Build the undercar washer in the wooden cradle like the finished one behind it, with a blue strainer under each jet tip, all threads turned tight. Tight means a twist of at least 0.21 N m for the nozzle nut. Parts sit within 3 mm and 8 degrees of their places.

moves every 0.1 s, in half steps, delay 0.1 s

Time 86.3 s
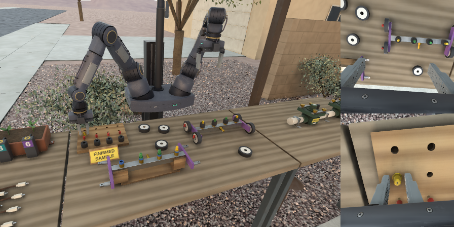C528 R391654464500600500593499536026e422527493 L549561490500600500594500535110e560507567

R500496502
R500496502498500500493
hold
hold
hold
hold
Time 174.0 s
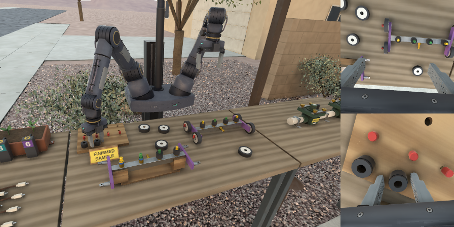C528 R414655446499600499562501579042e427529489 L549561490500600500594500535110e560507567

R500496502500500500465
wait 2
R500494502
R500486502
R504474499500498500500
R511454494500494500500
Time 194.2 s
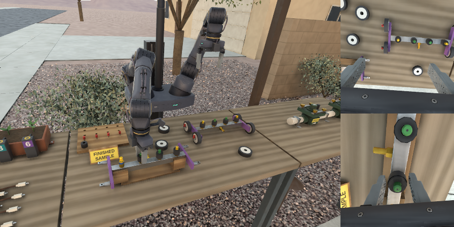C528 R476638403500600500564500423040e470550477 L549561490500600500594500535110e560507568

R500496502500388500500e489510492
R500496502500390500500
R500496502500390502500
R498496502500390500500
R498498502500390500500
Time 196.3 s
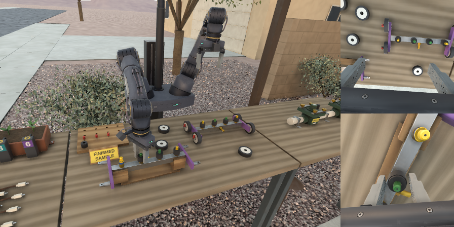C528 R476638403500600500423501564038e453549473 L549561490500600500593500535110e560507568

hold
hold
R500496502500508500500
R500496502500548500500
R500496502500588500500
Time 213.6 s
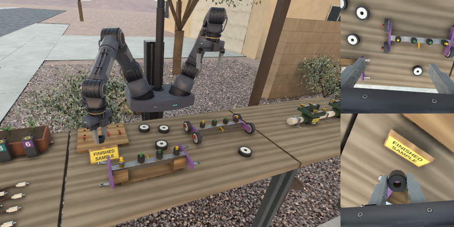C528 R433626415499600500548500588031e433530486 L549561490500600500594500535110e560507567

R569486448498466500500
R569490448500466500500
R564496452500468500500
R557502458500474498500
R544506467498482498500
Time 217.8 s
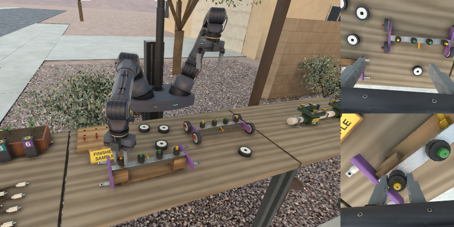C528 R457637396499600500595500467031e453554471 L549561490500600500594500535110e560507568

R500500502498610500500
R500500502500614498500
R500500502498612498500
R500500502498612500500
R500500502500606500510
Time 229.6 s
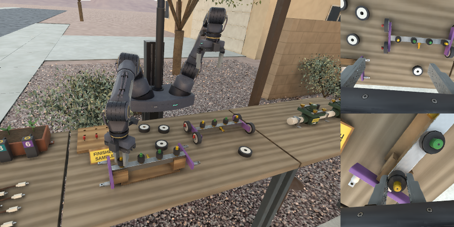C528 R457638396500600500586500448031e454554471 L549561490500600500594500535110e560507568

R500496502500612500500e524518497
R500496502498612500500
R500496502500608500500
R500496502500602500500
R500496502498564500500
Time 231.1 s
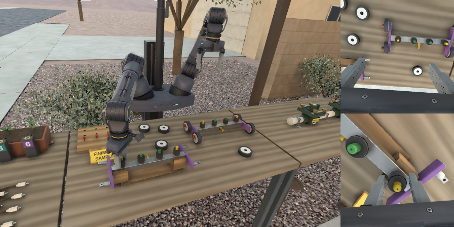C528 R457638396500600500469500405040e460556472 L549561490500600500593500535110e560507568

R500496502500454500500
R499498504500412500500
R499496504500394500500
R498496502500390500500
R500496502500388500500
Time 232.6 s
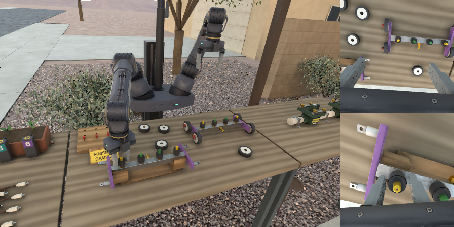C528 R457638396500600500564500577040e449554471 L549561490500600500594500535110e560507568

R500496502500392500500e495516495
R500496502500388500500
R500494502500388502500
R498494502500392502500
R500496502500396500500
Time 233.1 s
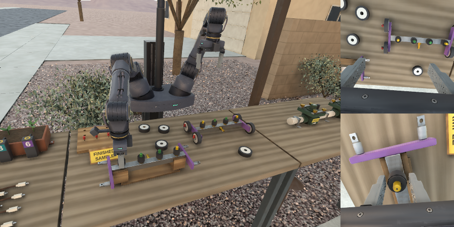C528 R457638396499600500467500594040e446555470 L549561490500600500594500535110e560507568

R500498502500434500500
hold
hold
R500496502500500500460
hold
hold
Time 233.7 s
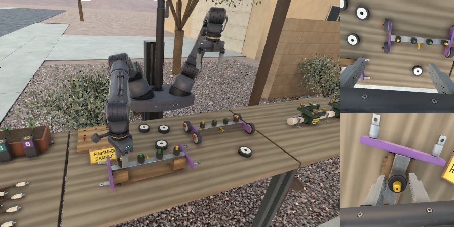C528 R457638396499600500433500574040e444555470 L549561490500600500594500535110e560507568

hold
hold
hold
R500496502500508500500
R500496502498548500500
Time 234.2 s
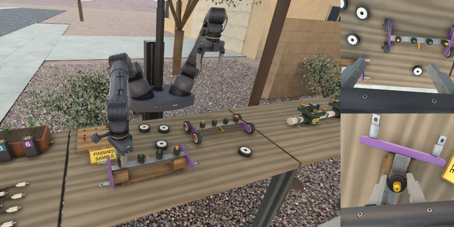C528 R457638396499600500433500574031e444555470 L549561490500600500594500535110e560507568

R500496502498588500500
R500496502500604498500
R500496502498610498500
R500496502498612500500
R500496502500610500500
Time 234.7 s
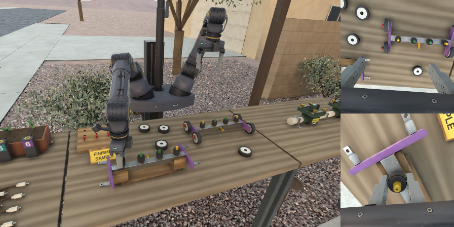C528 R457638396500600500513500599031e446555471 L549561490500600500593500535110e560507568

R500496502500612500500
R500496502498610500500
R500496502498610500500
R500496502498612500500
R500496502498610500500
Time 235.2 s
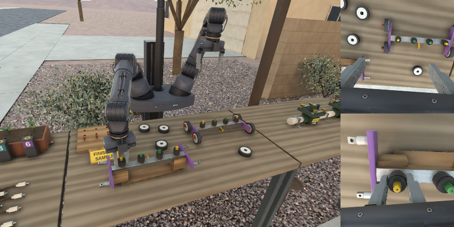C528 R457638396500600500593500538031e450554471 L549561490500600500594500535110e560507568

R500496502498610500500
R500496502500610500500
R500496502500608500500
R500496502500608500500
R500496502500610500500e524516497
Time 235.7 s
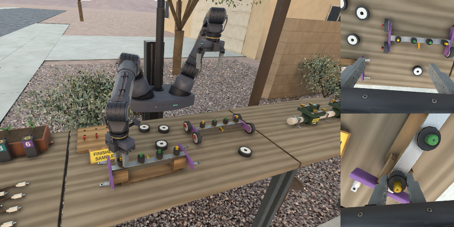C528 R457638396500600500580500439031e454555471 L549561490500600500594500535110e560507568

R500496502500612500500
R500496502500612500500
R500496502500610500500
R500496502500602500500
R500496502500564500500
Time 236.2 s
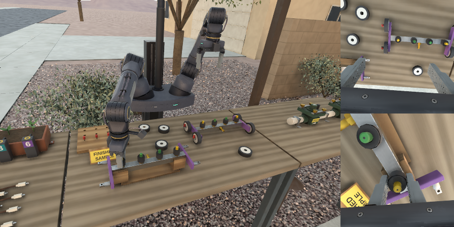C528 R457638396500600500488500401031e458556471 L549561490500600500593500535110e560507568

hold
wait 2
R500496502500500500510
R500496502500500500509
hold
hold
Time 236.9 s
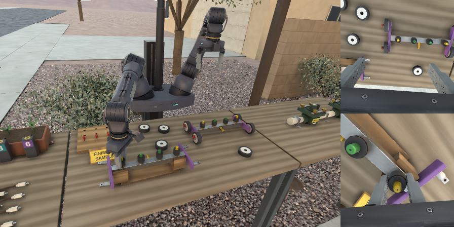C528 R457638396500600500469500405033e459556471 L549561490500600500594500535110e560507568

hold
hold
R499496504500474500500
R499496504500430500500
R500496502500402500500
R500496502500392500500
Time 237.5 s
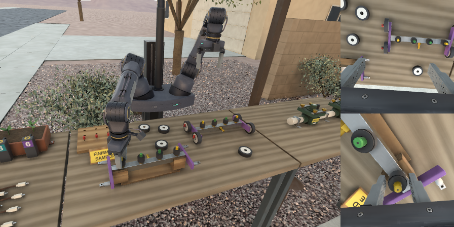C528 R457638396500600500493500400040e458555471 L549561490500600500594500535110e560507568

R498496502500390500500
R500496502500392500500
R500496502500390500500
R500496502500388500500
R500496502500390500500
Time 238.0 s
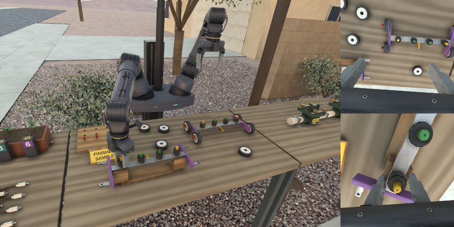C528 R457638396500600500582500443040e454555471 L549561490500600500594500535110e560507568

R500496502500390500500
R498496502500388500500
R501496504500392500500
R501496504500390500500
R500496502500390502500
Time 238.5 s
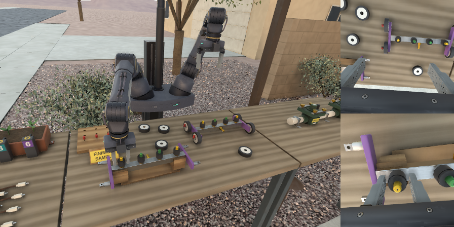C528 R457638396500600500590500543040e450554471 L549561490500600500594500535110e560507568

R500496502498390500500
R500496502500390500500e493514495
R498496502500390500500
R500498502500388500500
R500496502500390500500
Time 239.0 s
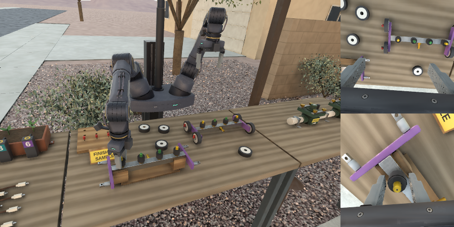C528 R457638396500600500507500600040e446555470 L549561490500600500593500535110e560507568

R500496502500390502500
R498496502500416500500
R500496502500458500500
hold
hold
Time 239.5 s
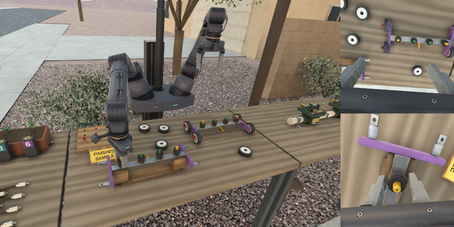C528 R457638396500600500433500574040e443556470 L549561490500600500594500535110e560507568

R501496504498502500460
hold
R500496502500500500500
hold
hold
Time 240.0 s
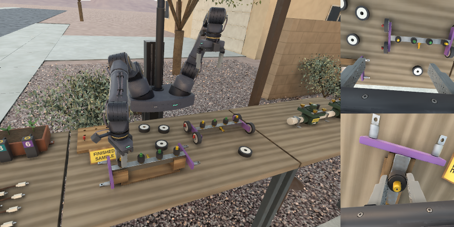C528 R457638396499600500433500574031e444555470 L549561490500600500594500535110e560507568

hold
R500498502500526500500
R500498502500570500500
R500498502500598498500
R500498502500608498500
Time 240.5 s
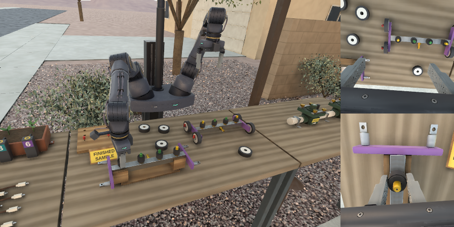C528 R457638396499600500463500593031e444555470 L549561490500600500594500535110e560507568

R500498502500608500500
R500498502500610500500
R500498502498612500500
R500498502498610500500
R500498502498612500500
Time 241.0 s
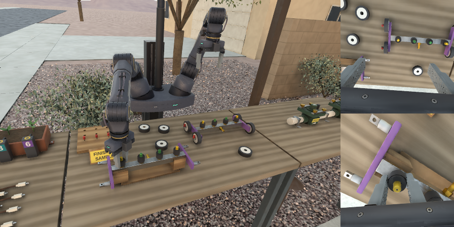C528 R457638396500600500561500579031e448555471 L549561490500600500594500535110e560507568

R500498502498610500500
R500498502498602500500
R500498502498590500500
R500498502498572500500
R500498502500560500500e518514499
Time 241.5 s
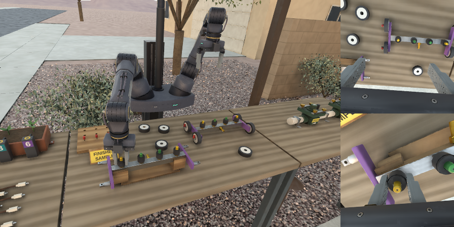C528 R457639396500600500600500498031e451555471 L549561490500600500594500535110e560507568

R500498502500544500500
R500498502500530500500
R500498502500524500500
R500498502500522500500
R500498502500522500500
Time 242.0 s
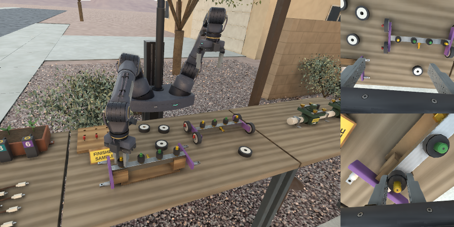C528 R457639396500600500593500463031e454555471 L549561490500600500594500535110e560507568

R500498502500520500500
R500498502500520500500
R500498502498522500500
R500498502498522500500
R500498502500522500500
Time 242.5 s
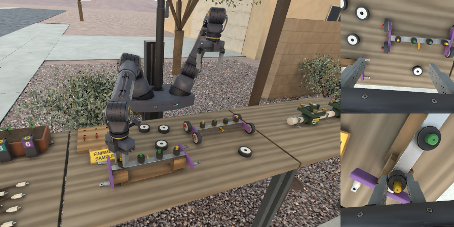C528 R457639396500600500583500445031e455555471 L549561490500600500594500535110e560507568

R500498502500522500500
R500498502500522500500
R500498502500518500500
R500498502500514500500
R500496502500498500500
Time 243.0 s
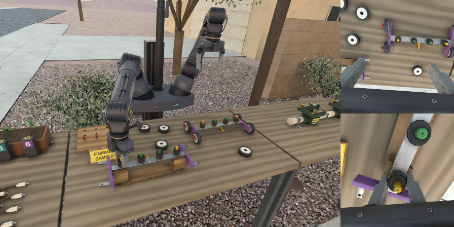C528 R457639396500600500572500431031e455555471 L549561490500600500594500535110e560507568

hold
hold
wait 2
R500496502500498500511
hold
hold
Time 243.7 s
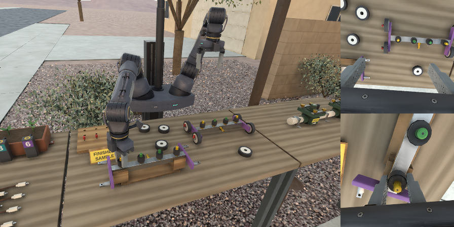C528 R457639396500600500573500432031e455555471 L549561490500600500594500535110e560507568

hold
hold
R499488504
R499476504
R502460512498502502500
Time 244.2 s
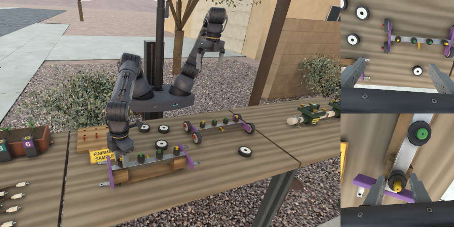C528 R457637396500600500574500433042e455555471 L549561490500600500593500535110e560507568

R504450526494504503540
R507450549491506507540
R506458572490508512540
R509466588486512514540
R508476596486512516529
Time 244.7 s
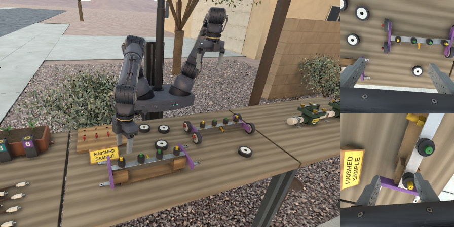C528 R459626408493599493570500428066e459537482 L549561490500600500593500535110e560507568

R508486600486512516500
R509492602486514516500
R509494602488514518500
R508496600488512518500
R511500602488512518500
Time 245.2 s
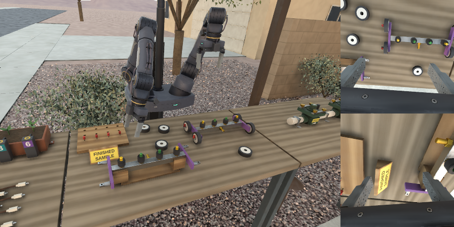C528 R461624435476595481561500420088e470519506 L549561490500600500594500535110e560507567

R510504600488512518500
R509508602489512520500
R508510600491512520500
R508514600491514520500
R508518598489514520500
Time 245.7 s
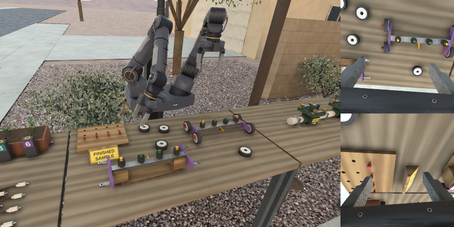C528 R464627462458587475551500414088e488517530 L549561490500600500594500535110e560507567

R507526594491512520500
R507534592491512520500
R503540580492512517500
R501546566494510515500
R501548548496508513500
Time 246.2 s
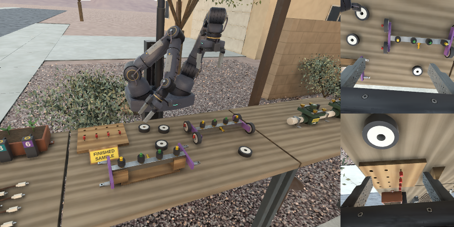C528 R466636486440575473541500409088e506531554 L550561490500600500594500535110e560507567

R500542530497506508500
R500530516499504504500
R499520508
hold
hold
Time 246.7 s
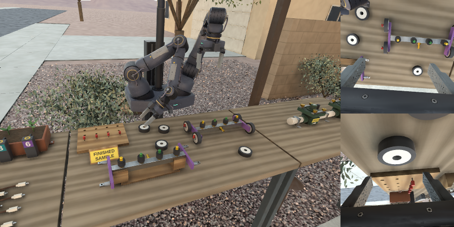C528 R466646492434570474537500407088e515543558 L550561490500600500594500535110e560507567

hold
R500506500
R500516500
R500526500
R500534500
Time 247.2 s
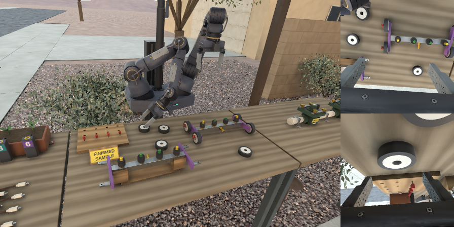C528 R466649492434571474537500407088e516545557 L550561490500600500594500535110e560507567

R500536500
R500530500
R500518500
R498510502
hold
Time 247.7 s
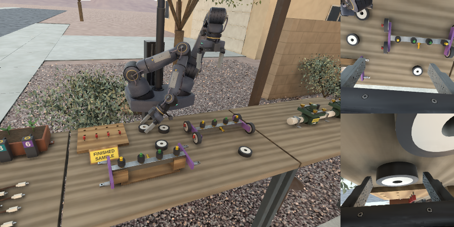C528 R467657492434571474537500407088e520552554 L550561490500600500594500535110e560507567

hold
R500496500500500500460
R498496500500500500460
R498498500500500500460
R498498500500500500460
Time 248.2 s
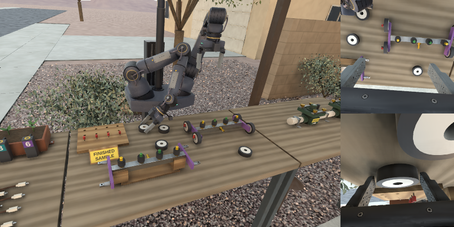C528 R467658492434571474537500407071e520553554 L550561490500600500594500535110e560507567

R498498500500500500490
R498498500500500500490
R498496500500500500490
R500490500500500498500
R500480498501500496500
R499464490505500491500
R499452482506500485500
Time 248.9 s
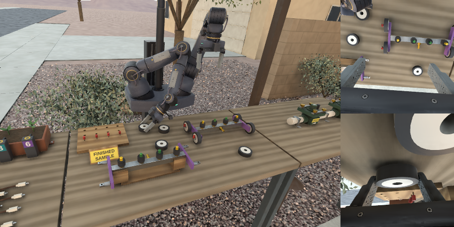C528 R467656491435572474537500407069e519550554 L550561490500600500594500535110e560507567

R502448469509500477500
R502450459512500470500
R501456449512500468500
R502462445512500470500
R504466443512500470500
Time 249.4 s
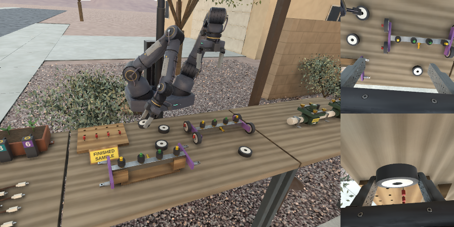C528 R468644482454587482537500407069e502527538 L550561490500600500594500535110e560507567

R504468441512500468500
R502472443512500470500
R502476445510500472500
R503478447508500475500
R501482453507500479500
